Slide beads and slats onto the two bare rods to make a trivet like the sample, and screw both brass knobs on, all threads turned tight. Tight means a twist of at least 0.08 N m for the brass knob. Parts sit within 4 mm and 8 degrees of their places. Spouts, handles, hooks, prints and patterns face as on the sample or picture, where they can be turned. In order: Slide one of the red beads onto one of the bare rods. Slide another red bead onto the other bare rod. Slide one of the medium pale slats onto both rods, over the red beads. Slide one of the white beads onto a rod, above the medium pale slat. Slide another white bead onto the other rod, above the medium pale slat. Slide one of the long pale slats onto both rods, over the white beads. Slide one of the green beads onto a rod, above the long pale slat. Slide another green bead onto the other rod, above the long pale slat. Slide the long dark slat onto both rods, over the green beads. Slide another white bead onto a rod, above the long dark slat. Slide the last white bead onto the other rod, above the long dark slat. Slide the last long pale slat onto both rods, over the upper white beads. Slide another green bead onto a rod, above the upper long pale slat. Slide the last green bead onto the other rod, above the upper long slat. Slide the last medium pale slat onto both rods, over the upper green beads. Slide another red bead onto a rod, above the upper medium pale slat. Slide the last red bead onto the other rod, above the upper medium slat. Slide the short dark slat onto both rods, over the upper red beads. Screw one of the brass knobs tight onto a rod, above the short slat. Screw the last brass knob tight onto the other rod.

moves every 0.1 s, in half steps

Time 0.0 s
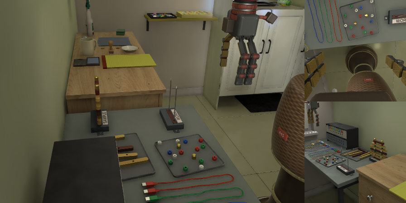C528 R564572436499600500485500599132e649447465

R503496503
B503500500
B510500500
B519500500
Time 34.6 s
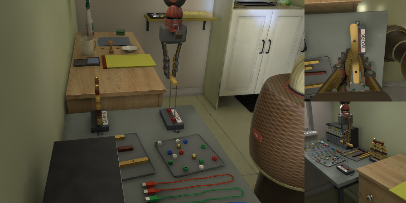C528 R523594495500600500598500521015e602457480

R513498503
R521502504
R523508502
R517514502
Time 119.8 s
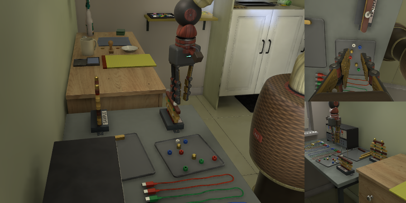C528 R531603459500600500592500540026e604457466

R502528493500538500500
R502528493500538500500
R503530495500536500500
R502530496500536503500
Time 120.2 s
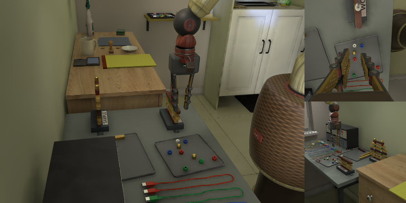C528 R531609457501600500599499513026e599461465

R502530496500538503500
R503530497500538500500
R503530497500538500500
R502530499500538500500
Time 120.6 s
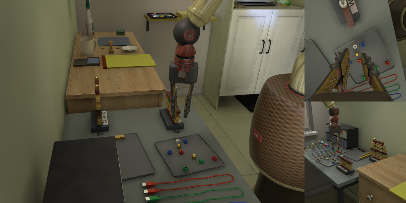C528 R531616456500600500599500485026e595464464

R502530499500538500500
R502530499498538501500
R502530499500538503500
R504534502501538502500
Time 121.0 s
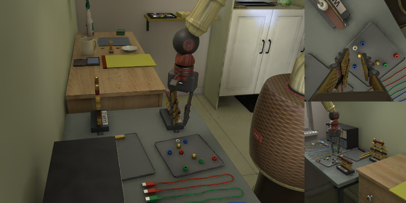C528 R531624455500600500591500458026e591468463

R503542500500534500500
R502548499500530500500
R501544502500518500500
R503530503
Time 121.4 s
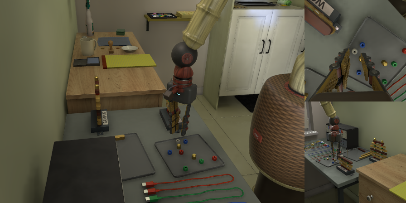C528 R531633455501600500582499442026e584474462

R503514503500502503500
hold
hold
hold
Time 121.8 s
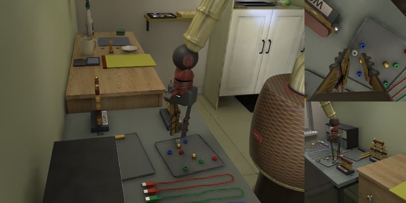C528 R531635455500600500581500442026e583475462

hold
hold
hold
R500496503
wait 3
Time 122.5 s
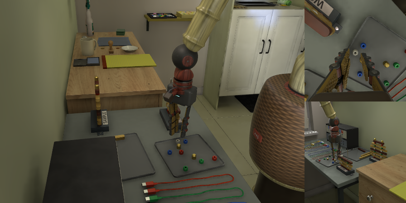C528 R531635455500600500581500442026e583475462

R503504500
R503512500
R503522500
R501530502
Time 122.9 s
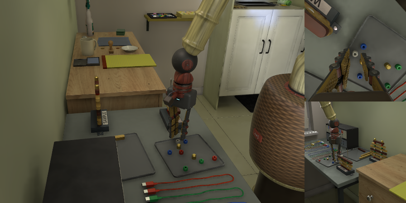C528 R531638455500600500581500442026e581477462

R503526503
R503516503
R501504502
hold
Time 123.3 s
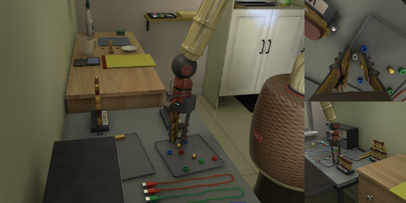C528 R531642455500600500581500442026e579480461

hold
R501498502500500500474
hold
hold
hold
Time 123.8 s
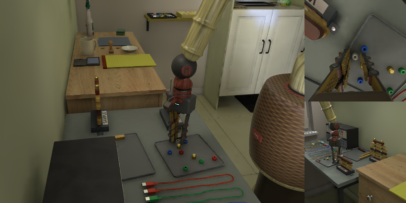C528 R531643455500600500581500442023e579480461

hold
hold
hold
hold
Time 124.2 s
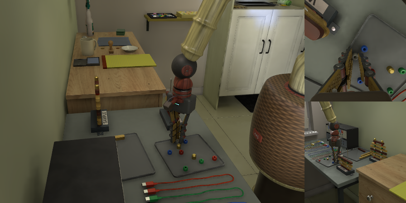C528 R531642455500600500581500442014e579480461

hold
hold
hold
hold
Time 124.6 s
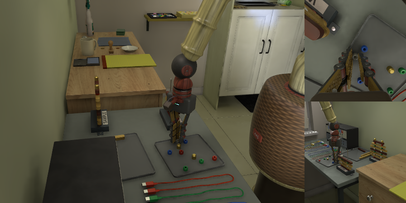C528 R531642455500600500581500442013e579480461

R501484502
R501468502
R501442502500494500500
R503428503500486500500
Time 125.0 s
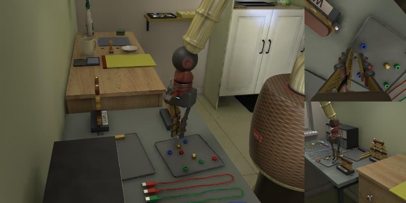C528 R531634455499600500583501444013e583476462

R501428504499476498500
R501440504499468498500
R501452504499462498500
R499456506500462500500
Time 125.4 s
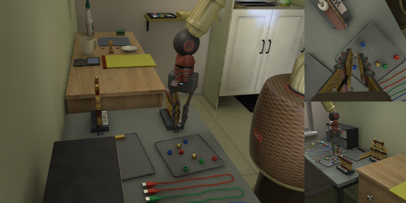C528 R531623456500600500594500466013e590468463

R499456506500462500500
R501456507500462500500
R502456509500462500500
R500456510500462500500
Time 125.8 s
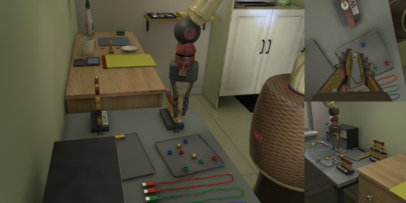C528 R531614457499600500600501493013e596463464

R500456510499462498500
R500456513499462498500
R501458514502462499500
R499458514500462500500
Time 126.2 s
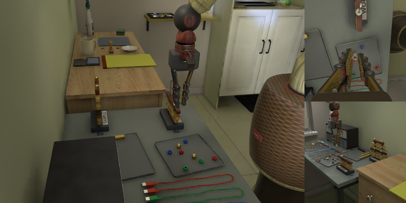C528 R531605460500600500598500522013e601459466

R500460516500462500500
R500460518500462500500
R499460521500462500500
R498460523500464500500
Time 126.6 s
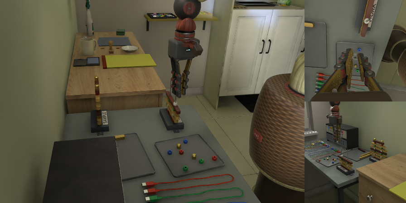C528 R530597463499600500588501548013e606456468

R500466526502464499500
R500466528502462499500
R498468533500462500500
R497472534500462500500
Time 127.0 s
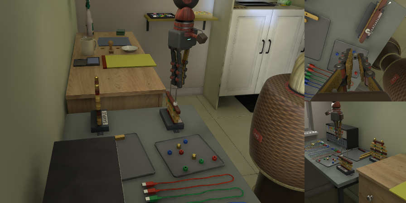C528 R529591468500600500573500568013e609454470

R498478535500462500500
R498482538500462500500
R497486541500462500500
R497490541500462500500
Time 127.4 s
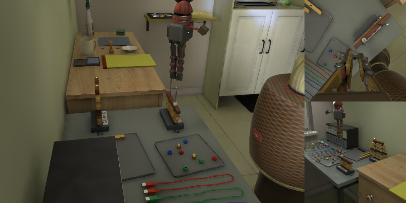C528 R528587477500600499548501588013e610453473

R497492541500462500500
R497496541500462500500
R497498544503462500500
R498498542503462500500
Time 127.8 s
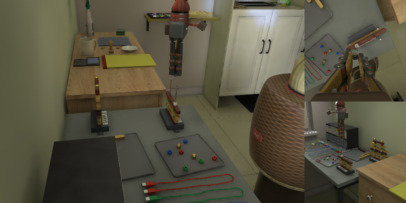C528 R527587486500600500522500598013e609453475

R497496541500462500500
R497496541500462500500
R497498544500462500500
R498500545500464500500
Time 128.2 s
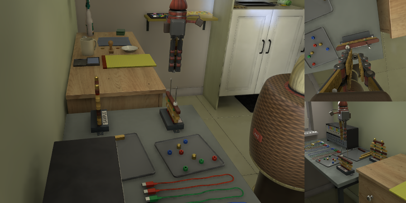C528 R526587495500600499494501600013e608454479

R496506555501468502500
R495512561501476502500
R498518545500486500500
R501522523
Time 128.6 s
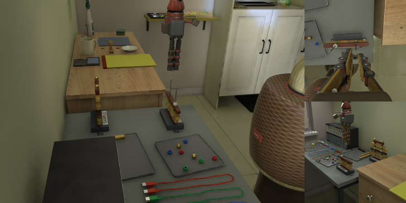C528 R525591506500600499479501598013e604456484

R501512504
hold
hold
hold
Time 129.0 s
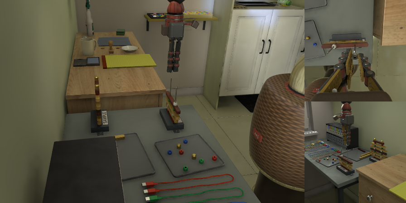C528 R525592506500600500479500598013e603457484

R503498500
hold
hold
R503498497
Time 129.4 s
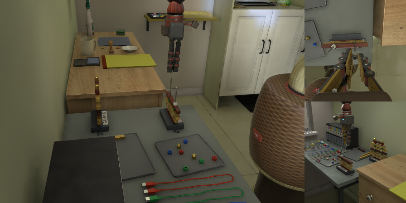C528 R525592506500600500479500598013e603457484

hold
hold
hold
R502506499
R502514499
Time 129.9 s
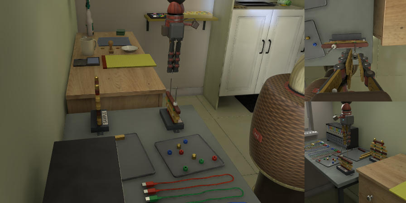C528 R525592506500600500479500598013e603457484

R502520499
R503520500
R504520499
R504518499
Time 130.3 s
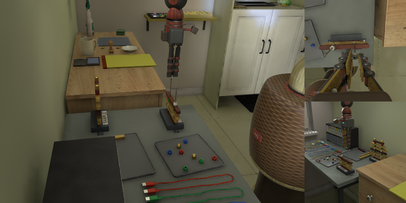C528 R525598506500600500479500598013e600459485

R502522499
R502532499
R502550499
R502562499
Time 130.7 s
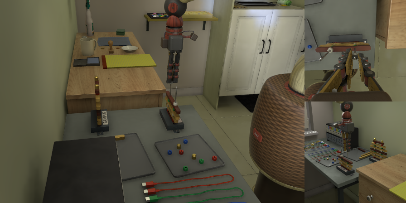C528 R525606506500600500479500598013e596462486

R504562499
R504552499
R504534499
R503518497501500502513
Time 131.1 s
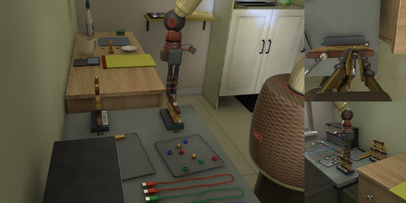C528 R525618506500600500479500598013e590468488

R502506499
hold
hold
hold
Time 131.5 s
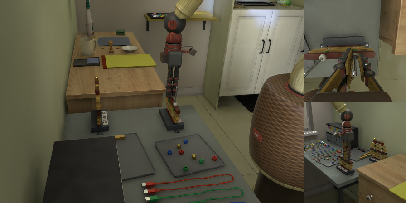C528 R525619506500600500479500598016e589469488

hold
hold
hold
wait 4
R502494499
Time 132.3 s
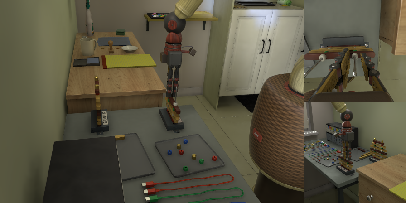C528 R525619506500600500479500598026e589469488

hold
hold
hold
R503486497
R503470497
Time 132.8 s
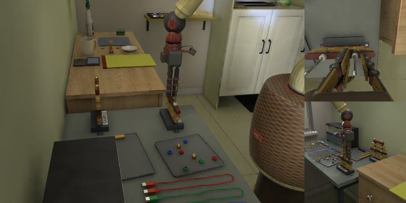C528 R525618506500600500479500598026e590468488

R502444499
R502422499
R499404498
R492400494500500500494
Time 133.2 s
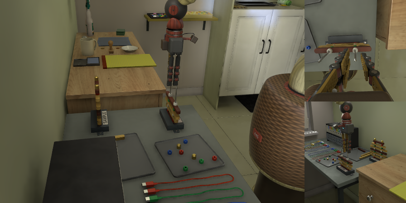C528 R525603506499600500479500598026e598461485

R467418472499498498500
R438446452
R420478439502496499500
R416498435500496500500
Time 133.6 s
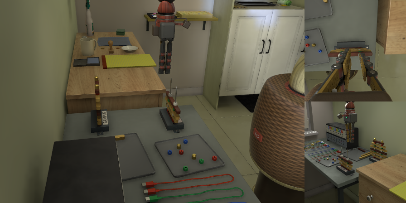C528 R514591497500600500478500597020e596460481

R419504435498496501500
R420504436498496501500
R420506436500496503500
R417506436500496503500
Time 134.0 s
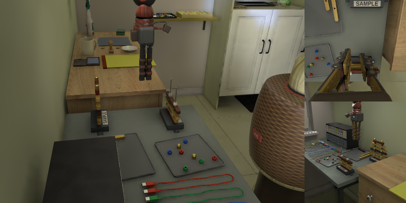C528 R496593484501600500475500597020e584467476

R417506436498494501500
R414506436
R417508436500496503500
R418506438500496503500
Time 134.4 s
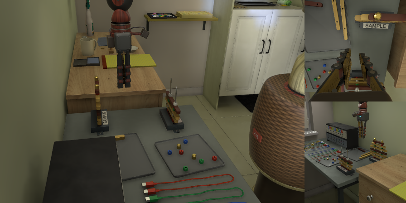C528 R477595470501600500472500596020e571477470

R428506443
R437504451500498503500
R454502465
R472500479
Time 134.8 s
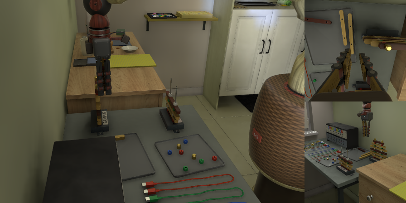C528 R464596460501600501470500595020e561487465

R491498492
R500496500498500501500
hold
hold
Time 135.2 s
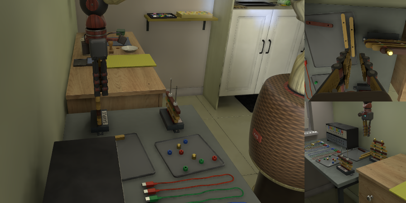C528 R462596458500600500470500595020e560489464

hold
hold
R503498503
hold
R503496503
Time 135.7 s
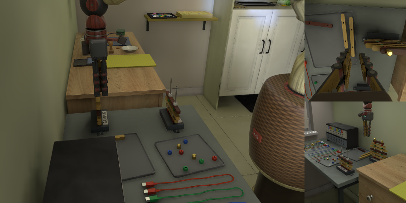C528 R462597458500600500470500595020e560489464

hold
hold
hold
R493496495
R483500485
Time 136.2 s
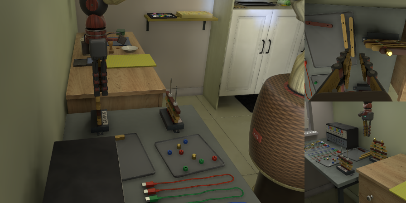C528 R461596458500600500470500595020e560489464

R470514476
R460534470
R471566477
R487590487
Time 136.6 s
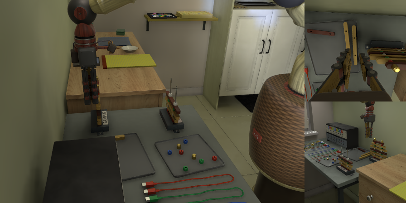C528 R454604452501600500470500595020e553500461

R500602497
R503598503
R505592503
R504582502
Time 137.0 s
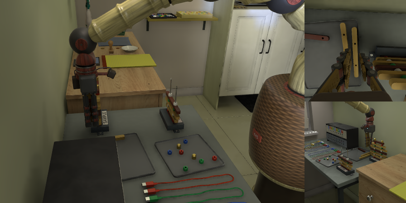C528 R453623452501600500470500595020e548511461

R503558500
R501532502
R504510502
R504500502
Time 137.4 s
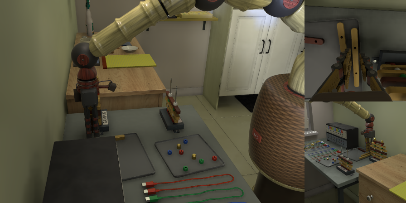C528 R453635452500600500470500595020e547517461

hold
hold
R501504502
R503512503
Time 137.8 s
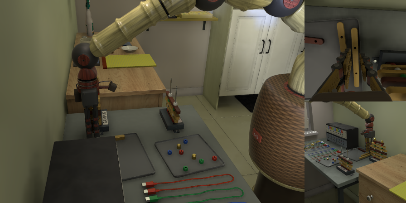C528 R453635452500600500470500595020e547517461

R503522503
R503528503
R504526502
R503516503
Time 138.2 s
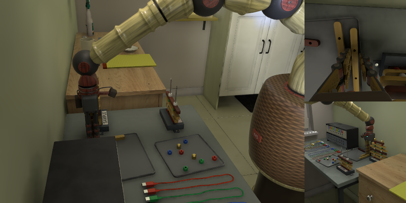C528 R453641452500600500470500595020e545521461

R501504502
hold
R503496500
R503496500500500500480
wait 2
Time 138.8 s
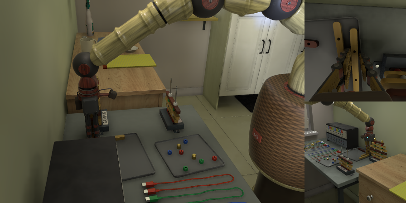C528 R453642452500600500470500595020e545522461

hold
hold
hold
hold
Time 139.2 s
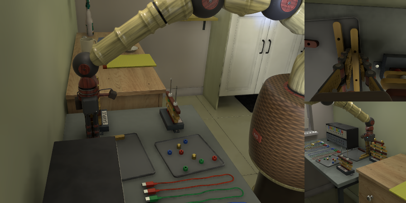C528 R453642452500600500470500595016e545522461

hold
hold
hold
hold
hold
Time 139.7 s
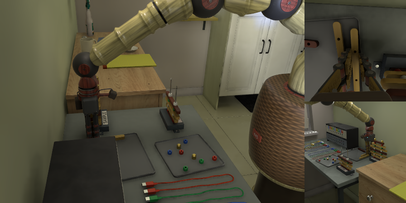C528 R453642452500600500470500595015e545522461

R504484502
R504468502
R501438502500498500500
R501416502500492500500
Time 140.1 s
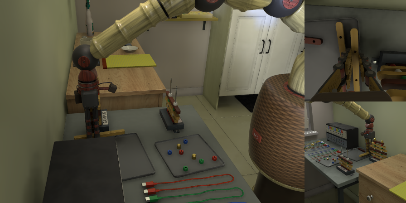C528 R453636452500600500469500595015e546517461

R501400502500482500500
R503398500499472498500
R503400500499464498500
R504402502500462500500
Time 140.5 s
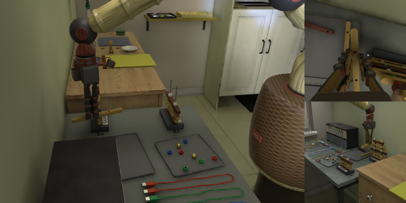C528 R453613452499600500449500586015e551505461

R509406505502462499500
R520412512502462499500
R545434523499462498500
R566458534499462498500
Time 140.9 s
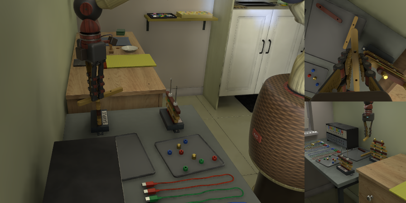C528 R459598455499600500427500568015e557493463

R580476541499462498500
R581482542500462500500
R582486544502462499500
R583488541500462497500
